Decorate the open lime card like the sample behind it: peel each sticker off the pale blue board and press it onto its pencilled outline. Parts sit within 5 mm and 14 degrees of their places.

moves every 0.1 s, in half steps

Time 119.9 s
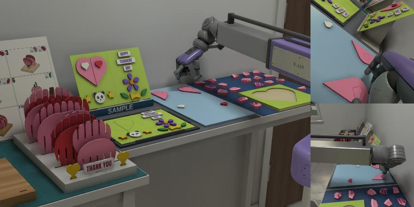C519 R534638728500600500412500452031t515513609i515582610m506536586r492531578l482532570e567588722

R499500502
hold
hold
hold
R501518498
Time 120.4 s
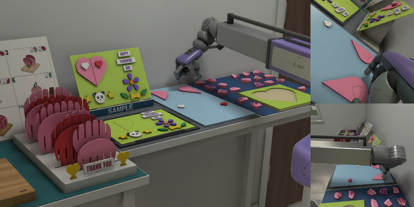C519 R534639729500600500412500452031t515513609i515582610m506536586r492531578l482532570e567588723

R499536497
R498532499
R500510500
hold
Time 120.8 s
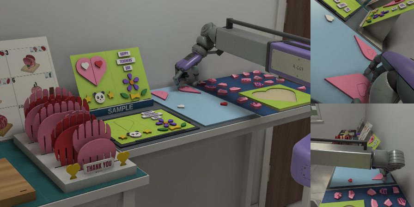C519 R533644729500600500412500452031t515513609i515582610m506536586r492531578l482532570e566593723

hold
hold
R501506498
R501512498
R501514498
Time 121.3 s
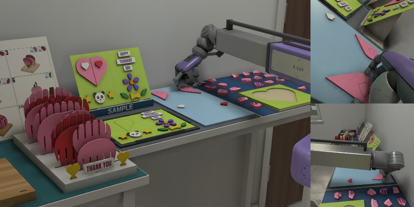C519 R534646729500600500412500452031t515513609i515582610m506536586r492531578l482532570e566594722

R503508499
R503504499
Ri500499500
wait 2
Rt501504498
Rt501505497
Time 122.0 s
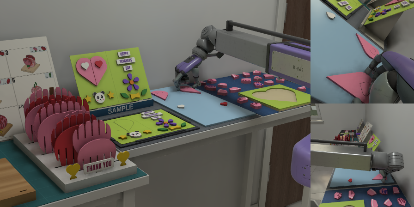C519 R534647729499600500412499452030t516515608i515583609m506536586r492531578l482532570e567595722

Rt501505497
R503500499501500498500t501505498
Rt500502500i501494499
Rt500503500i501491499m500499497r500499496l501500498
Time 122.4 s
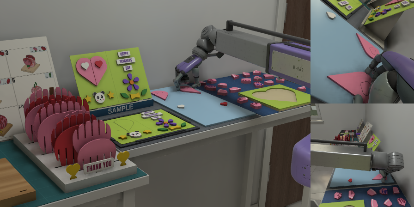C519 R534647729500600500412500452027t516518606i515583609m506536586r492531578l482532570e567595722

Rm500498496l501499497
Rt500504500m500498496r500499496l501499496
Ri501494500m500498496r500499496l501499496
hold
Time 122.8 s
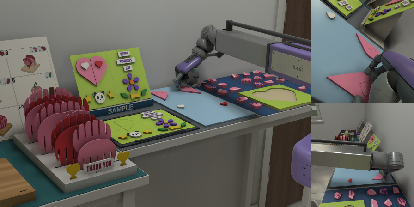C519 R534646729500600500412500452026t516517607i515582609m506534581r492530573l483531565e566595722

Ri501494499m501499497r500499496l501500498
R502500501
hold
hold
R501498498
hold
hold
hold
R503498499
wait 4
R500496500
hold
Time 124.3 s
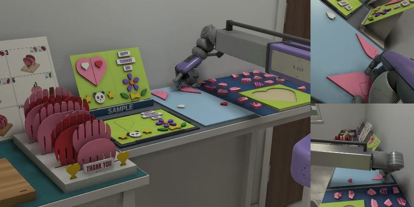C519 R534646729500600500412500452024t516518607i515581609m507533579r492529571l483531564e566595722

hold
Rt500505498i500496499m500500498r500500498l501500500
hold
Rt501506498i501494499m500500497r500500496l501500498
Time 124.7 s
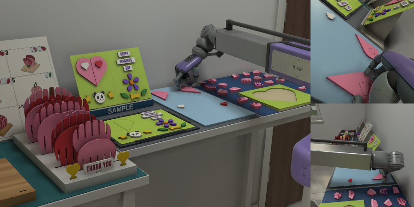C519 R534646729500600500412500452023t516518607i516579608m507533578r492530571l483531563e566595723

Rt501507498i501492497m500500497
Rt500509498i501492497m500499496r500499496l501500498
Ri501491497m500499496r500499496l501500498
R501494498
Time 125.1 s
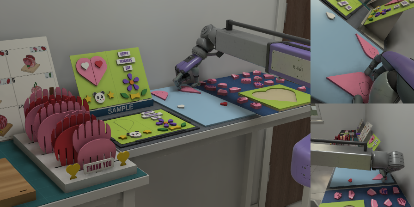C519 R534646729500600500412500452023t516518607i516579608m507532573r492529567l483530560e566595723

R501488498m500500497r500500496l500500498
R500480491
R501474478
R498474453500498500500
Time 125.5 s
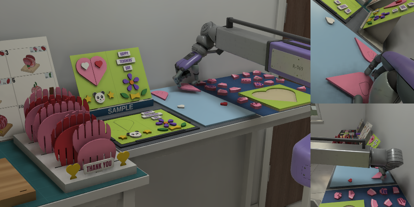C519 R533642726500600500412500452023t516518607i516579608m507532571r492529565l483530558e566592721

R495478429t501509497m500500499r499500498l501501499
R488484408500498500500
R479490391
R471496385499498502500
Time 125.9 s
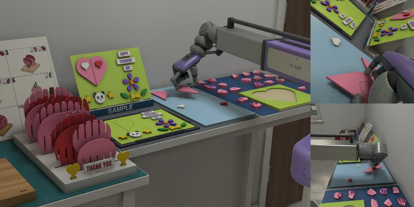C519 R530640707500600500413501451022t517519606i516580607m507532570r492529564l483531557e564589705

R467498385499496502500
R459500387
R452498390
R446498394500498500500
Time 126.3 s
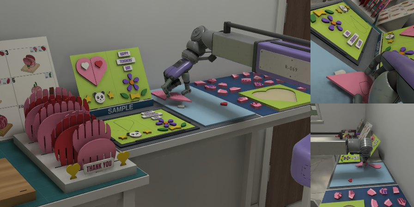C519 R521640685500600500414500449022t517519606i516580607m507532570r492529564l483531557e558589684

R441498398500496500500
R434498399
R430498401497498501500
R428498407497498501500
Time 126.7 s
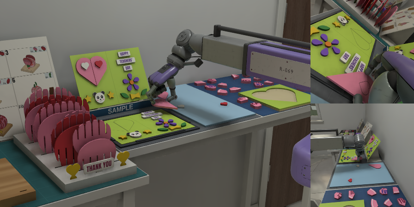C519 R508640665501600500415501448022t517519606i516580607m507532570r492529564l483531557e548589666

R424498409499496502500
R420498412
R419498414499498502500
R416498416499498502500
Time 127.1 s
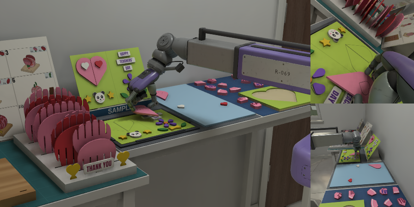C519 R491640648501600500416501446022t517519606i516580607m507532570r492529564l483531557e534589652

R412498419
R416500423499498502500
R421502431499498502500
R439508445499498502500
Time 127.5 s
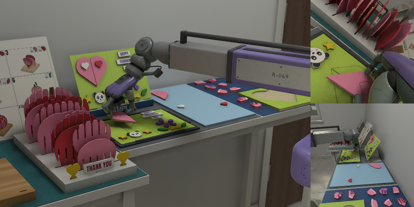C519 R475641633500600500417501445022t517519606i516580607m507532570r492529564l483531557e519590639

R456514460
R477520479
R490522493t499508498i502489497
R500520500
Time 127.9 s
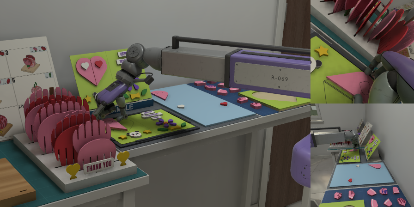C519 R470645629500600500417500444022t517519606i516580607m507532570r492529564l483531557e513593635

R504516502
R504508502
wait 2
Rt500504499i501495499
R502502501t500500501i500500501r500501500l501500500
R502496501t500499500i500501501r500500501l500500501
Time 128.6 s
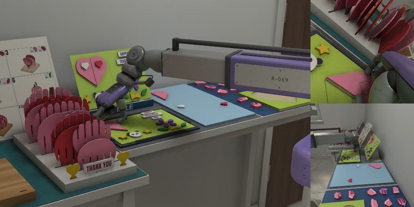C519 R470646629499600500417499444023t516519606i516580607m507532570r492529564l483531556e513595635

R502490501i500501502r500499500l500500501
R502482501t500498500i500502503r500499500l500501500
R504476502t499495502i499503504m500500504r500500502l500500502
R512474511t499495503i499501502m499502509r500500505l500500505
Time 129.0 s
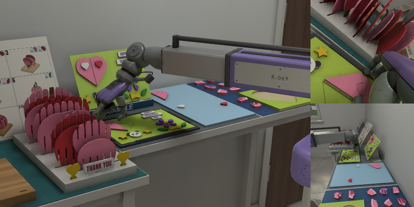C519 R470643629500600500417500444027t516516607i516583611m507532572r492528566l482531558e513593635

R523474524i499500499m499502511r499502509l500500509
R542482541500498500500m499502510r499501506l500500506
R558490556m500502508r500501504l500501507
R578496567r500501503l500501505
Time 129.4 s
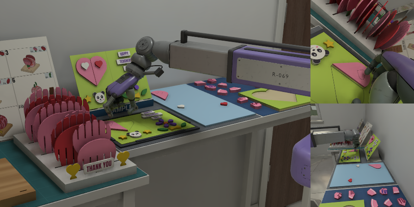C519 R479640638500600500417500444031t515513609i515582609m506535584r492530574l482531566e519590641

R587498571m500502503r500501503
R592498570m500501502r500501503l500501504
R595498569r500501502l500501502
R595498569
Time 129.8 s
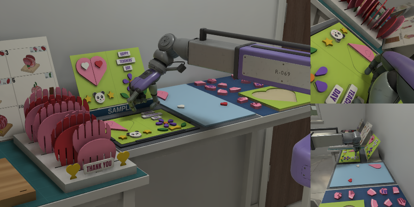C519 R497640652499600500417499444031t515513609i515582609m506536587r492531578l482532570e535590652

R595498573l500500501
R588498581501498498500
R579498585
R565498594
